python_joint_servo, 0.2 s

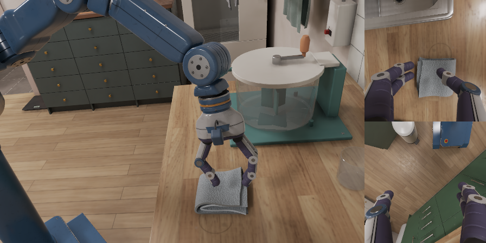R joints 160 29 95 -30 -64 -88, 522 -384 203, 0 0 -100, -1 100 0, 126, tips 0 -75 146, 12 74 147, -12 74 147. L joints 123 22 60 1 -47 17, 714 388 79, 29 -12 -95, -76 -63 -15, 45, tips 0 32 145, 12 -30 147, -12 -31 147. Torso joints 749. Camera 1020 59 527, -66 50 -55, 66 74 -13
right.servo_j([2.792, 0.513, 1.659, -0.531, -1.120, -1.536])
right.gripper.move(0.126)
right.move_thumb(0.000, -0.075, 0.146)
right.move_index(0.012, 0.074, 0.147)
right.move_middle(-0.012, 0.074, 0.147)
left.servo_j([2.146, 0.388, 1.044, 0.024, -0.813, 0.297])
left.gripper.move(0.045)
left.move_thumb(0.000, 0.032, 0.145)
left.move_index(0.012, -0.030, 0.147)
left.move_middle(-0.012, -0.031, 0.147)
torso.move(0.749)

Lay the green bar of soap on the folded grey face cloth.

right.servo_j([2.793, 0.513, 1.661, -0.532, -1.120, -1.535])
left.servo_j([2.162, 0.403, 1.067, 0.010, -0.823, 0.263])
left.gripper.move(0.049)
left.move_thumb(0.000, 0.037, 0.145)
left.move_index(0.012, -0.035, 0.147)
left.move_middle(-0.012, -0.035, 0.147)
